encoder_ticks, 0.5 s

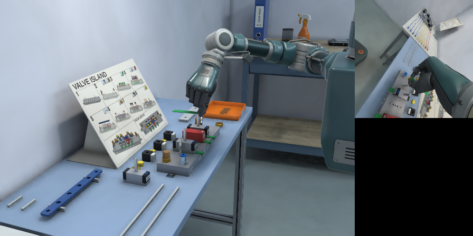R joints 81 63 -70 110 112 -71 -51, 474 -142 183, 16 2 -99, -6 100 1, 0, tips 17 37 123, 16 57 125, 6 44 66, -10 42 59, -22 41 54. Torso joints 630. Base. Camera 52 859 556, 42 -84 -34, -89 -45 -1
2968,2761,1250,3301,3321,1242,1462,0,17,37,123,16,57,125,6,44,66,-10,42,59,-22,41,54,630,0,0,2048

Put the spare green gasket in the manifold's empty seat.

2846,2849,1252,3256,3322,1303,1270,0,17,39,122,17,54,124,6,44,67,-10,41,60,-21,40,54,630,0,0,2048
